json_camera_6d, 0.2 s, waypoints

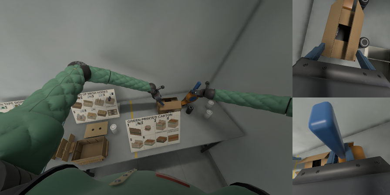R 454 -65 944, -22 -19 96, 98 1 22, 22. L 152 27 961, 54 51 67, 15 73 -67, 100. Base. Camera 1674, 0 -67 -74
{"right": {"position": [0.454, -0.065, 0.944], "rotation": [0.051, -0.982, -0.183, 0.975, 0.009, 0.222], "gripper": 0.022}, "left": {"position": [0.152, 0.027, 0.961], "rotation": [0.829, -0.460, -0.320, 0.148, 0.730, -0.667], "gripper": 0.100}, "base": [0.000, 0.000, 0.000]}

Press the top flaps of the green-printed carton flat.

{"right": {"position": [0.453, -0.066, 0.944], "rotation": [0.051, -0.982, -0.184, 0.975, 0.009, 0.221], "gripper": 0.000}, "left": {"position": [0.151, 0.027, 0.962], "rotation": [0.829, -0.460, -0.319, 0.148, 0.730, -0.668], "gripper": 0.100}, "base": [0.000, 0.000, 0.000]}
